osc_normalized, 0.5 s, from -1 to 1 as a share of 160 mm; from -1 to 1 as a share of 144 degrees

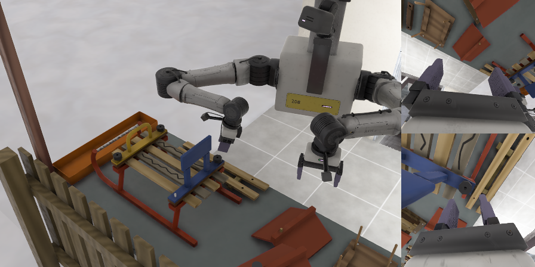R 343 -297 270, 6 -24 -97, -97 -24 0, 44. L 599 63 436, 0 0 -100, 0 -100 0, 94. Base. Camera 1547 32 1298, -74 -26 -62, -32 95 -2

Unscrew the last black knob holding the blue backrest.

[0.028, -0.013, -0.108, -0.006, -0.002, 0.033, 0.06, 0.000, 0.000, 0.000, 0.000, 0.000, 0.000, -1.00, 0.000, 0.000, 0.000]
